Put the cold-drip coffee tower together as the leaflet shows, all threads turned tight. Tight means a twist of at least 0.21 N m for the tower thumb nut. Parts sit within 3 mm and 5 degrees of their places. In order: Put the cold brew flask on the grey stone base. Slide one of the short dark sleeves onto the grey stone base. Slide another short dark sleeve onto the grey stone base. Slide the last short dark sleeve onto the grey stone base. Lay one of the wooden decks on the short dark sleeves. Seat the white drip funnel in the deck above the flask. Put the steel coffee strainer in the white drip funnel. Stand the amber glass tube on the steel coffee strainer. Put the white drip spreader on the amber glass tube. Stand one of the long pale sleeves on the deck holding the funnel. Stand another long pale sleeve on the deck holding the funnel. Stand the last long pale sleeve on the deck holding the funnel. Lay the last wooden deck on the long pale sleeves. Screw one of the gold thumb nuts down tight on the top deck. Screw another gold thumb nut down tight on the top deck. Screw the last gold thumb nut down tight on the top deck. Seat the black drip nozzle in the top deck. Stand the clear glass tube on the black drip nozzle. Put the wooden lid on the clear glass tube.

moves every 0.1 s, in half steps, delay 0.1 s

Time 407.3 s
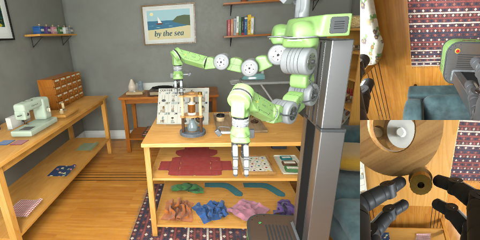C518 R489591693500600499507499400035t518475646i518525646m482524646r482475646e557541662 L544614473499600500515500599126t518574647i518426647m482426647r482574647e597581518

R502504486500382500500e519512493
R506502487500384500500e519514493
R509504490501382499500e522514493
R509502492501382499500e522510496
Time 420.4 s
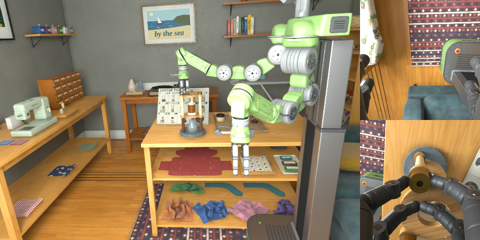C518 R498591693500600501489499599025t518480646i518521647m482506642r482493642e561557662 L545614473499600500515500599126t518574647i518426647m482426647r482574647e597581518

R488504513500406500500t500495500i500504499m500507501r500493501
R485504516500382500500t500494501i500504500m500513504r500488504
R481504515500376500500m500514504r500487504
R478504513500378500500t500499500i500501500m500512503r500490503
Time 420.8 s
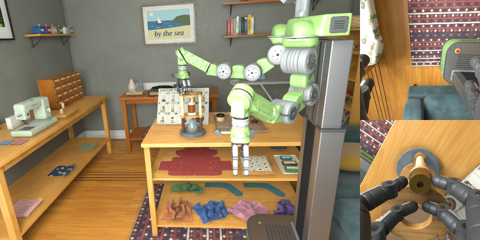C518 R497591695500600500439500579032t518476646i518524646m482512643r482487643e560555663 L544614473499600500515500599126t518574647i518426647m482426647r482574647e597581518

R476504508500376500500t500501500m500507502r500493502
R475504504501378501500m500504501
R473502500501376501500m500502501
R474502496501376501500
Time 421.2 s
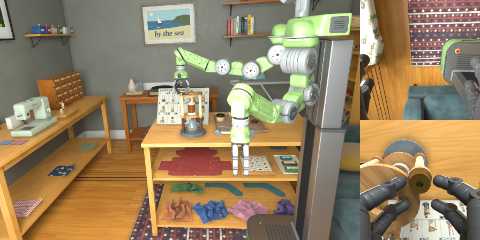C518 R494591697499600500400499504034t518475646i518525646m482523646r482476646e559548664 L544614473499600500515500599126t518574647i518426647m482426647r482574647e597581518

R475502492500378500500m500501500r500499500
R478504489500378500500m500501500
R479502487501376501500
R482502484501376501500e505500494
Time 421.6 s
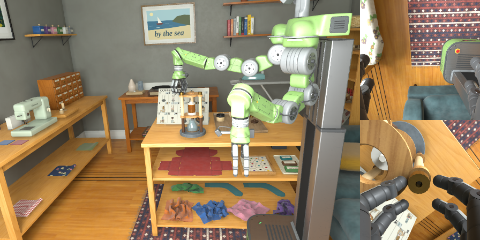C518 R490591696499600499433499426034t518476646i518525646m482525646r482475646e557542664 L544614473499600500515500599126t518574647i518426647m482426647r482574647e597581518

R488502481500378500500e505510494
R493504481501378499500e509508492
R496504483501376499500e515508492
R500504484500376500500e518512492
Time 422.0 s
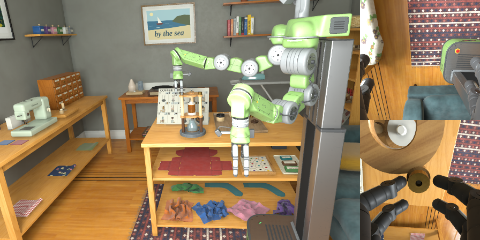C518 R489591692500600499514499401034t518476646i518525646m482525646r482475646e557542662 L544614473499600500515500599126t518574647i518426647m482426647r482574647e597581518

R503504484500378500500e519514493
R509502487500376500500e522514493
R511502491501376499500e524516494
R512504495500376500500e524512497
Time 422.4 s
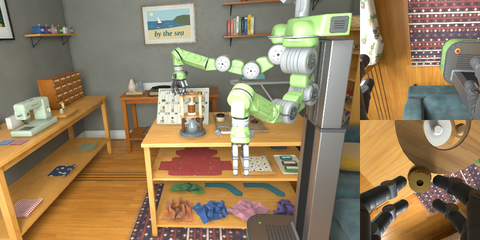C518 R491591689500600500585500447034t518476646i518525646m482525646r482475646e559544660 L544614473499600500515500599126t518574647i518426647m482426647r482574647e598581518

R513504498500378500500e525508498
R513504503500378497500e526504501 Le512498508
R512504505501384499500e521508503
R504504504500424500500e517508505
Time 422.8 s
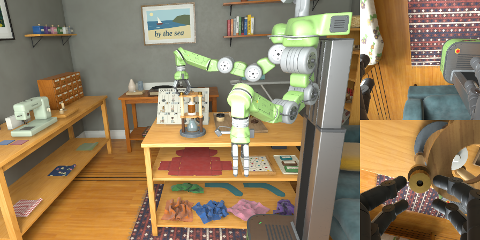C518 R495591689500600500595500531034t518476646i518525646m482525646r482475646e562546659 L545614473499600500515500599126t518574647i518426647m482426647r482574647e597581518

hold
hold
hold
R494502498501500499500t500504500i500495500m500495500r500505500
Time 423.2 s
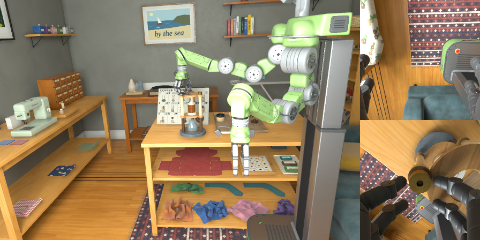C518 R496591689500600500579500561034t518476646i518525646m482525646r482475646e563547659 L544614473499600500515500599126t518574647i518426647m482426647r482574647e597581518

R496502499501498499500t500510500i500489500m500489500r500511500
Rt500511500i500489500m500488500r500512500
R494504500t500501500i500496499m500496499r500504499
Rt500514493i500478489m500481490r500519490
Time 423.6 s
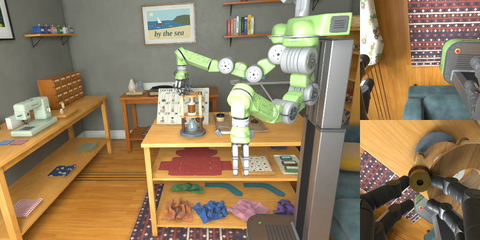C518 R497591689500600500579499562023t518481647i518520648m482515647r482485647e563547659 L544614473499600500515500599126t518574647i518426647m482426647r482574647e597581518

R493506499499510499500t500526485i500461476m500467478r500533478
R487504497500550500500t500533480i500455468m500462472r500538472
R478502494500594500500t500532481i500456470m500471479r500529479
R474502496500618500500t500534480i500454469m500469479r500531479
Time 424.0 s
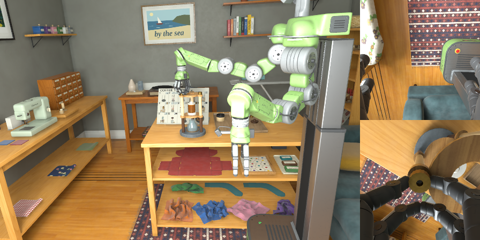C518 R496591689501600500591500542020t518482645i518518645m482505640r482495640e562547659 L544614473499600500515500599126t518574647i518426647m482426647r482574647e597581518

R474502499500624500500t500534481
R475502504500624500500i500453469
R475502507500624500500
R477502511500624500500
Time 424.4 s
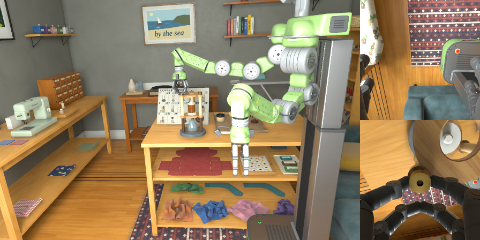C518 R492591689500600499591499458020t518483645i518518645m482505641r482495641e558550660 L544614473499600500515500599126t518574647i518426647m482426647r482574647e597581518

R480504514501624499500
R483504517500624500500
R487504518500624500500
R491504519500624500500
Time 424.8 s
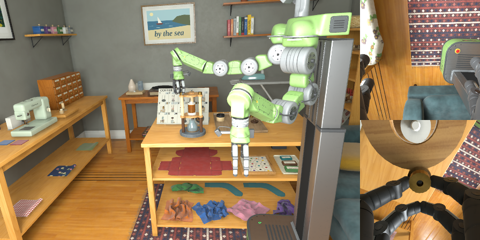C518 R489591692500600499526499403020t518482645i518518645m482505641r482495641e555551662 L544614473499600500515500599126t518574647i518426647m482426647r482574647e597581518

R494504519500624500500
R498504517500624500500
R502504515500624500500
R505504512499624499500
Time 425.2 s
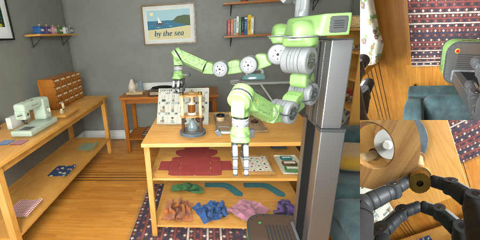C518 R490591696499600500442499418020t518483645i518518645m482505641r482495641e555552664 L544614473499600500515500599126t518574647i518426647m482426647r482574647e597581518

R506504508499624499500
R509504505500624500500
R510504501500624500500
R508504497499624499500
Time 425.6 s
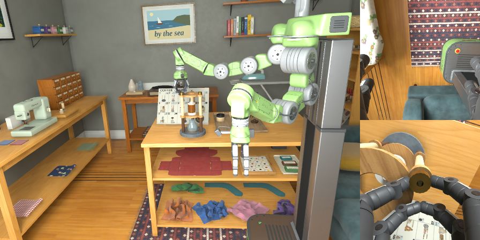C518 R494592698498600501400498493020t518483645i518519646m482505641r482495641e557556665 L544614473499600500515500599126t518574647i518426647m482426647r482574647e597581518

R507504493499622499500
R505504488499622499500
R505504486500624500500
R502504483500624500500
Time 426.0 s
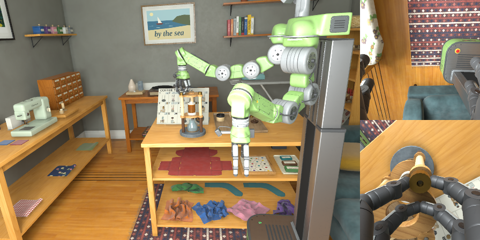C518 R497592696499600501431499572020t518483645i518519646m482505641r482495641e559558664 L545614473499600500515500599126t518574647i518426647m482426647r482574647e597581518

R497504482499614499500
R494504489499574499500
R491504495500530500500
hold
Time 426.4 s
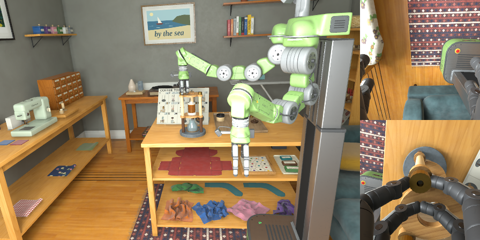C518 R498592693500600501489499599020t518483645i518519646m482505641r482495641e561558662 L545614473499600500515500599126t518574647i518426647m482426647r482574647e597581518

hold
Rt501526487i499462479m500475484r500525484
Rt500509497i500485496m500491496r500509496
Rt500499500i500500501m500500501r500500501
R490504502499492499500t500499500i500501500m500501500r500499500
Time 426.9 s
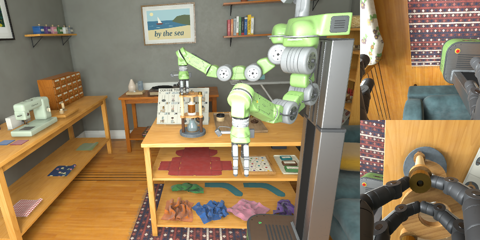C518 R498592693500600501490499599021t518482645i518519646m482505641r482495641e561558662 L545614473499600500515500599126t518574647i518426647m482426647r482574647e597581518

R489504506500454497500t500499499i500501499m500501499r500499499
R488504513501412499500t500498500i500501499m500501499r500499499
R485504516500388500500t500495500i500504500m500507501r500493501
R484504515500384500500t500494501i500504500m500512503r500487503
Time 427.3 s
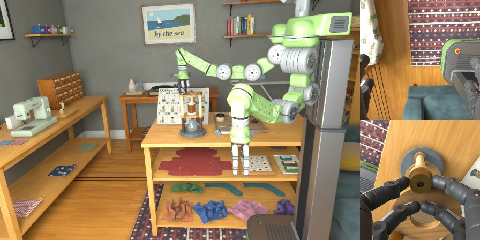C518 R498591695500600501460499592027t518480645i518522646m482507642r482493641e560556663 L544614473499600500515500599126t518574647i518426647m482426647r482574647e597581518

R479502511500384500500m500514504r500486504
R478504510500384500500t501499500i500501500m500511503r500489503
R476502506500384500500t501501500m500507502r500493502
R475504502501384501500m500504501
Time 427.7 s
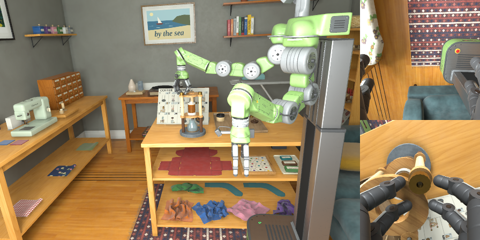C518 R495591697500600500405500532036t518474646i518525646m482521645r482479645e559551664 L545614473499600500515500599126t518574647i518426647m482426647r482574647e597581518

R474504496501384501500
R476504494500384500500
R478502491500386500500
R478502489500384500500
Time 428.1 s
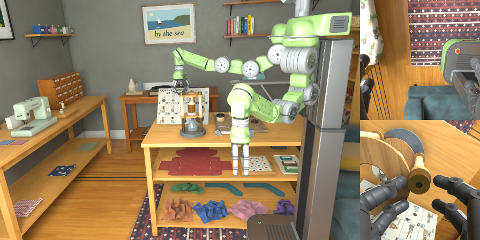C518 R492592697499600500412499452034t519475646i518525646m482524646r482476646e558545664 L544614473499600500515500599126t518574647i518426647m482426647r482574647e597581518

R481502486500384500500
R485504484500384500500e505498497
R489502485500386500500e507512495
R493504483500386500500e511514494
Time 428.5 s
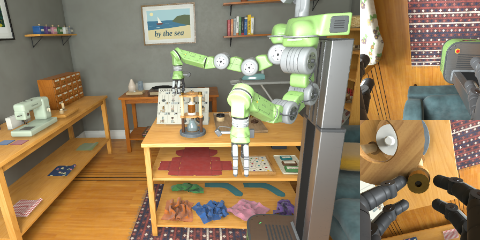C518 R489591694499600499475499403034t519475646i518525646m482524646r482476646e557541663 L544614473499600500515500599126t518574647i518426647m482426647r482574647e597581518

R496502483500384500500e514512494
R499504483500382500500e518510492
R503504484500382500500e519510493
R506502487500384500500e522512493
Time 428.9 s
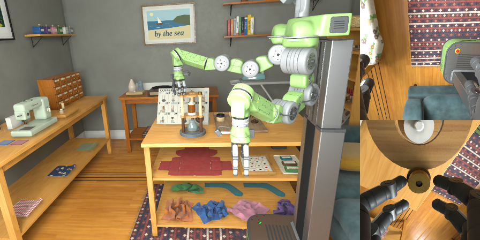C518 R490592690500600499554499416034t519475646i518525646m482524646r482476646e557543661 L545614473499600500515500599126t518574647i518426647m482426647r482574647e597581518

R509504492501386499500e522516496
R510504495501384499500
R511504496500384500500e525508498
R513502501500384500500e526510501
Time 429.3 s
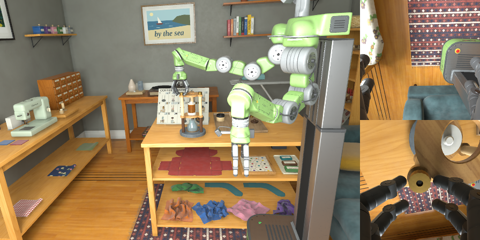C518 R493592689501600500598499483034t519475646i518525646m482524646r482476646e560545659 L544614473499600500515500599126t518574647i518426647m482426647r482574647e597581518

R512502505500384500500e524510503
R509502508501390499500e521504503
R503506505501430499500
hold
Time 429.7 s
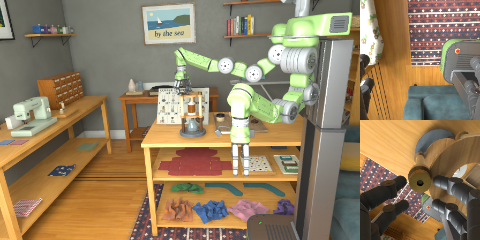C518 R496591689500600500581500559034t519475646i518525646m482524646r482476646e563547659 L545614473499600500515500599126t518574647i518426647m482426647r482574647e597581518

R494504500499496499500
R493502499
R493502499500500500500
Rt500502500i500498500m500498500r500501500
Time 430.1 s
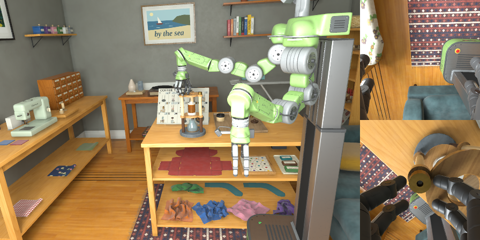C518 R497592690501600500573500569034t519475646i518525646m482524646r482476646e563546659 L544614473499600500515500599126t518574647i518426647m482426647r482574647e597581518

R496502499t500507500i500492500m500493500r500507500
R497502500500498500500t500511500i500488500m500489500r500511500
Rt500510500i500489500m500490500r500511500
Rt500507497i500487495m500489496r500510496
